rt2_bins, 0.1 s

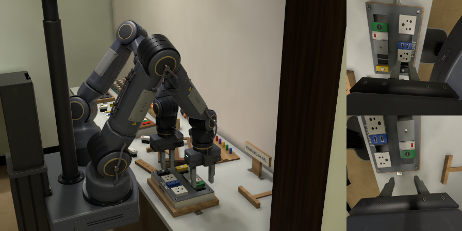R 364 -218 869, 0 0 -100, 100 0 0, 54. L 303 -63 870, 0 1 -100, -100 0 0, 20. Base. Camera -199 -1299 1576, 37 86 -36, 92 -40 -2

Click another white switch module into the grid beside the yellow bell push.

0 128 129 128 128 128 128 130 128 129 128 128 128 128 209 127 145 128
